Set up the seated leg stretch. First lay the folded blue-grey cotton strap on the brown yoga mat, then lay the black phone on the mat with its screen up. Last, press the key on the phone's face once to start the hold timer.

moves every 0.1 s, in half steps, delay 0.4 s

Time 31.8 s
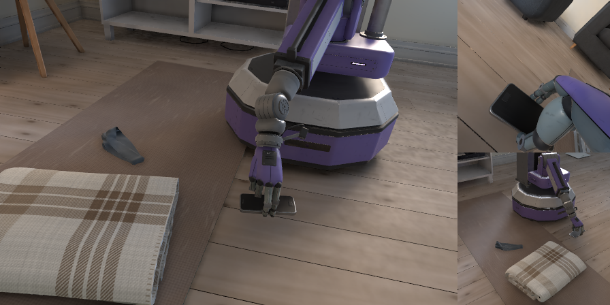C532 R530634420500600499499499400064t515507622i524585623m506586623r492529564l483531557e538572467

R434500593502476501500
R440500599502476501500
R447500602502476501500
R455500606502476499500
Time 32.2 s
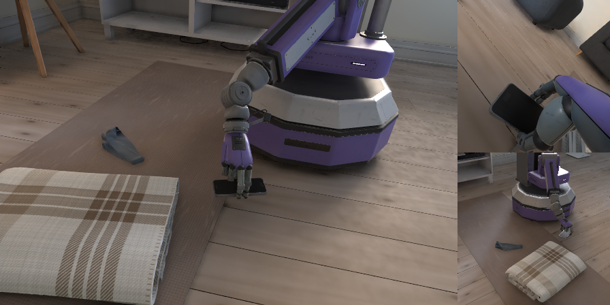C532 R514634436500600499515499401064t515507622i524585623m506586623r492529564l483531557e522573479

R459500609502474499500
R464500611504474501500
R468500610504474501500
R456500603504474501500
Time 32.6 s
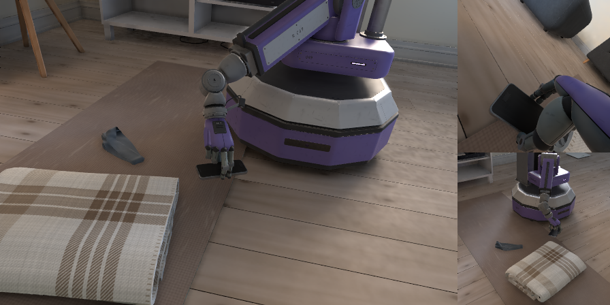C532 R504634456500600498531498405064t515507622i524585623m506586623r492529564l483531557e510573494

R441500595504474499500
R430500592504476499500
R427502591504476501500
R427506591504478501500
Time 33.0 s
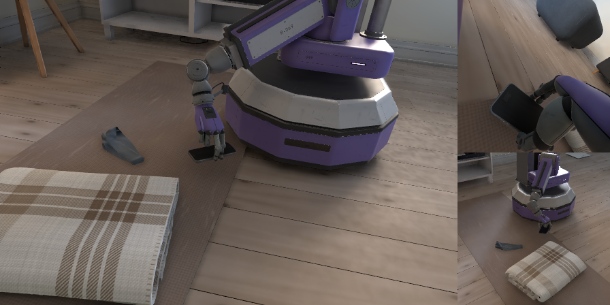C532 R496634477500600498547498412064t515507622i524585623m506586623r492529564l483531557e501573509

R429512588504480501500
R429520588504482501500
R432528583504486501500
R441540572504492499500
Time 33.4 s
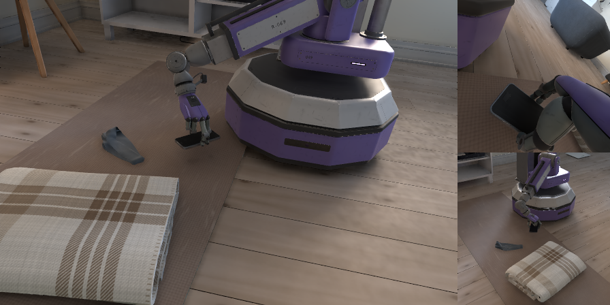C532 R482634495500600498560498420064t515507622i524585623m506586623r492529564l483531557e485574521

R452552559
R469558538504498501500
R484556519
R494544508
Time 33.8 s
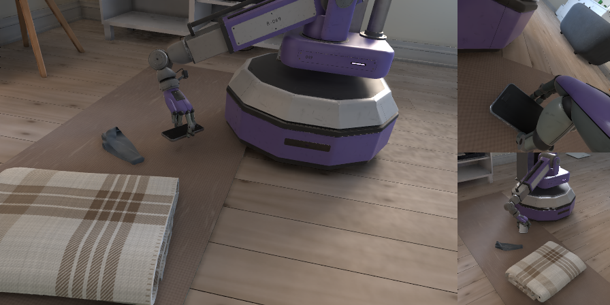C532 R470640512500600498567498426064t515507622i524585623m506586623r492529564l483531557e471579532

R499530502
R500514500
hold
hold
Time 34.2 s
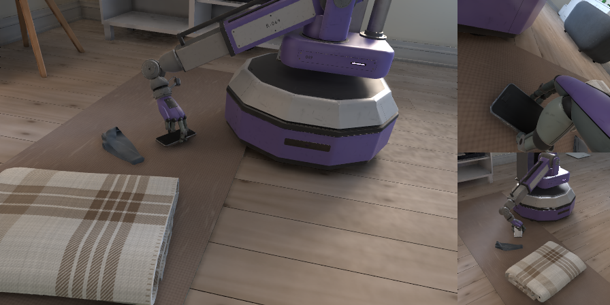C532 R465651517500600500568499427064t515507622i524585623m506586623r492529564l483531557e466589536

R500500500
R500502500
hold
R500502500
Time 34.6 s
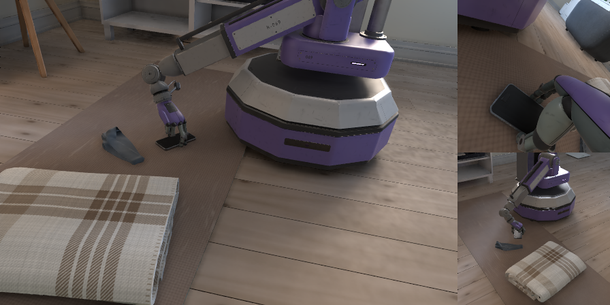C532 R465653517500600500568500427064t515507622i524585623m506586623r492529564l483531557e466591536

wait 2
R500502500t500506500i500495500m500498500r500500499
Rt500499500i500499500m500499500r500500499l500500499
Ri500501500m500501500r499500500l499500500
Rt500499500r499500500l500500501
Rt500499500i500501500m500502500r500500501l500500501
Rt500498500i500501500m500502500r501500500l501500500
Rt500494500i500505500m500506500l501500501
Rt500490500i500508499m500511500r500501505l500500506
Rt500487499i500509498m500514499r499501506l500500509
Rt500486498m500513499l500499508
Rt501489498m500506499r499500503l500501507
Rt501493499m500499501r499501503
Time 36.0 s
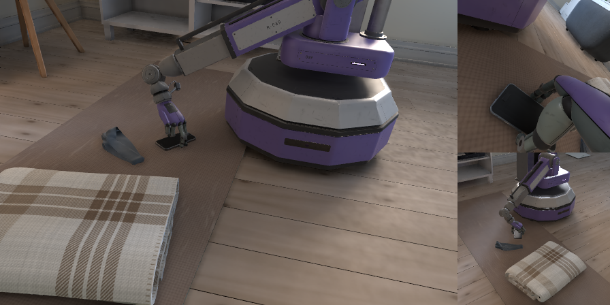C532 R465653517500600500568500426072t515504622i524592622m506591623r493529566l483531558e466591536

Rt500501501m500497501r500501503l500502504
Rt500505501m500496501r500501503
Rt500506501m500495501r500501503l501501502
Rt500506501i499498500m500497500r500500502l501501502
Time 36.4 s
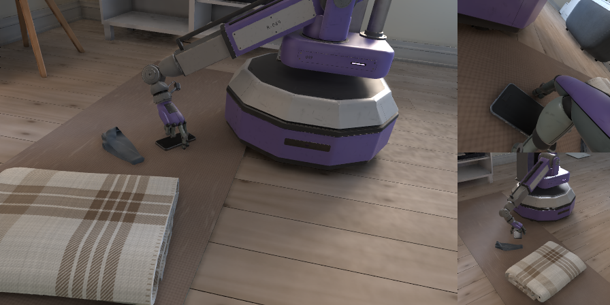C532 R465653517500600500568500426093t515491621i524598621m507602622r492530573l482531567e466591536

R500492500t500510501i499495501m500495500r500499499l501500499
R501474502t500514501i499493501m500493500r500499496l502499496
R508454508t500500499i500502500m500499500r500500501l500500501
R519438517t500495499m500502500
R530438527l500501502
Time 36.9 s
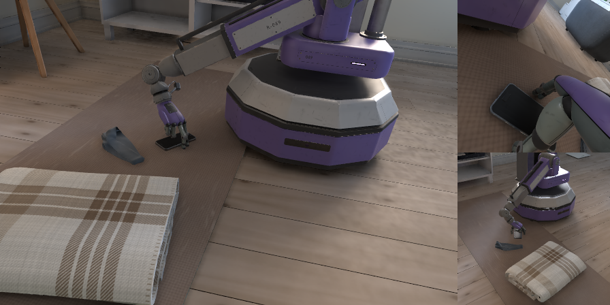C532 R465653517500600500568500427088t515495622i524596621m507600623r492531577l482532570e466591536

R536450532l500501502
R530468525
R514486513t500499500
R503496503
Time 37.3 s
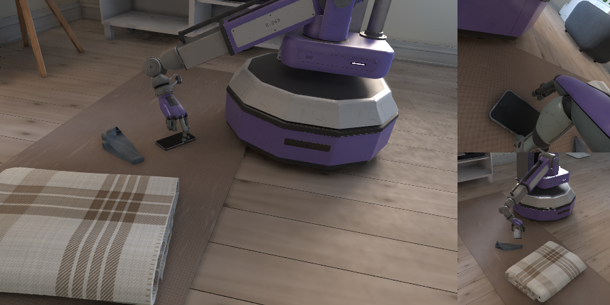C532 R468644519500600500568500426083t515499622i524597621m507597623r492531578l482532570e470581538

hold
hold
Rt505502501i500503499m500501500
Rt530519502i501513495m500509499r499503504l500500502
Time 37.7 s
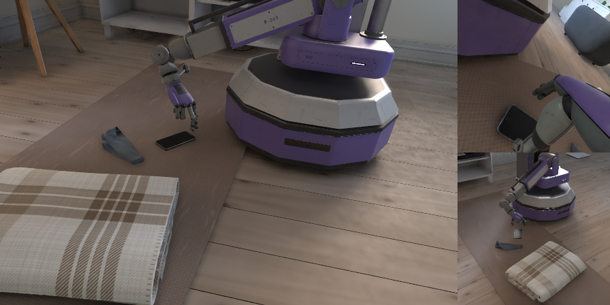C532 R472638523500600500568500426085t515498622i524597621m507598623r492531578l482532571e474578541

Rt553547490i502528486m499520496r496523530l497508515
Rt552571471i503534478m498540484r490569538l487536531
Rt521581456i502528478m498539479r492594516l481568522
Rt488566459i501515486r495582489l483574498
Rt478538476l488549485
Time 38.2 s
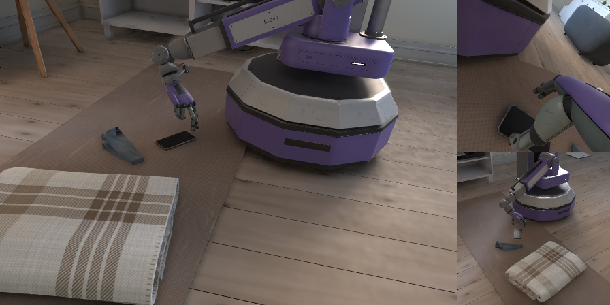C532 R472638523500600500568500426080t545514623i525611616m506607622r490536588l481533575e473578541

Rt485514492i499498502m500502498r501513491
Rt495495504i494478518m499483513r501496503l498503497
Rt494479511i490448527m499438521r502461519l501484510
Rt485465512i493426521m500408502r505418506l509448513
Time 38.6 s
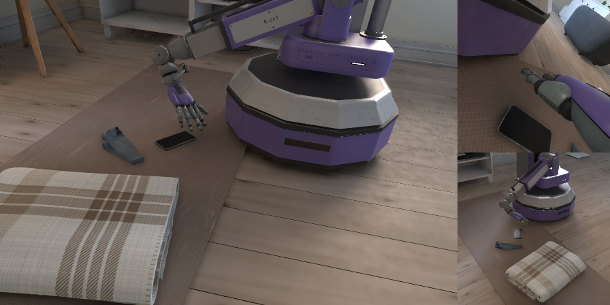C532 R472638523500600500568500426027t562599576i527638595m505645602r482633601l461610591e473578541

Rt473457502i497435507m502415477r507411480l516430496
Rt473464495i501460497r507437462l517438475
Ri501485497m502483482l517470473
Rt490488498i500496499m501494492l508490483
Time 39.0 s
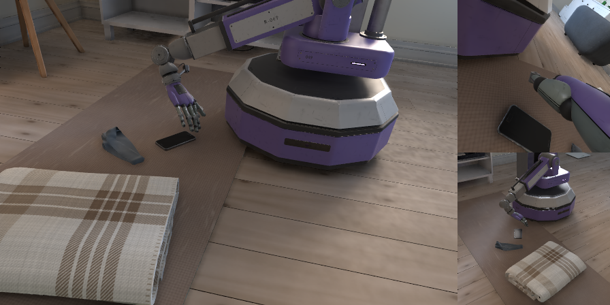C532 R472638523500600500568500427000t550584586i517590622m503588623r485595618l462595599e473578541

Rt496497498i500497499m501496493r500498494l502497493
R504510507t498498499i500498500m500497494l501498496
R509532518t499499498i500498500
R511550524i500499500
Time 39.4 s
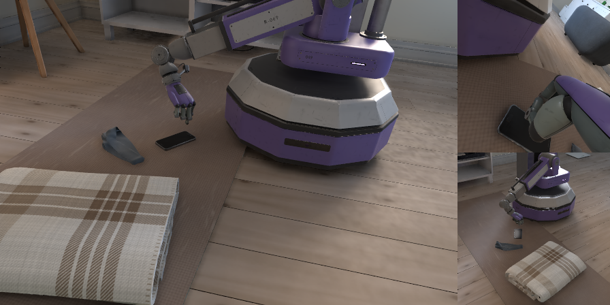C532 R472638523500600500568500427000t524547583i517553620m506539593r491533581l480534575e473578541

R509556518t499499498m500500499
R505548511t499500499
R503538503
R501522502
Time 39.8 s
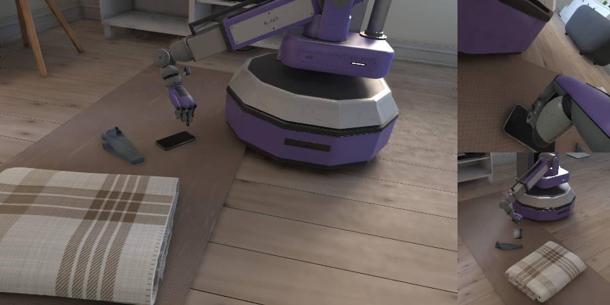C532 R474644526500600500568500426000t522545581i518550619m506536588r491532578l480532571e474582543

R500510500
hold
hold
R500478500
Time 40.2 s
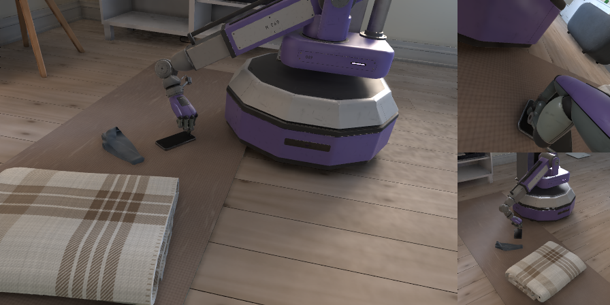C532 R474651527500600500568500426000t522545580i518549619m506537587r491532578l480532571e474589545

R500448500
R500414500
R500396500
R500392500
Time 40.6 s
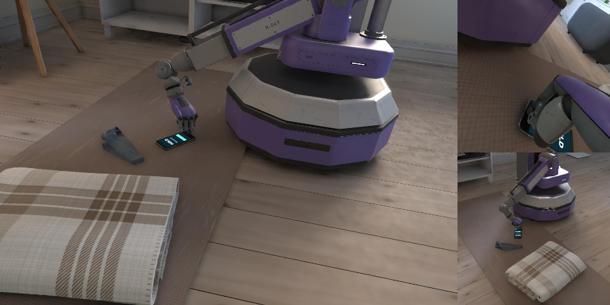C532 R474650528500600500568500426000t522545580i518550619m506537587r491532578l480532571e475588545

R500396500
R500410500
R500426500
R499456498
